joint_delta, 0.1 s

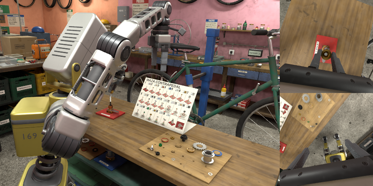R joints 150 -12 -132 39 -15 112 -138, 403 27 497, 0 0 -100, 0 -100 0, 110. L joints 99 86 -91 67 -117 106 106, 292 699 193, -28 31 -91, 75 66 0, 30. Torso joints 406. Base. Camera 121 -815 661, 23 92 -31, 97 -23 3

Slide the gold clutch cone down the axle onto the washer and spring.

L498493505455491488482470 B500500500
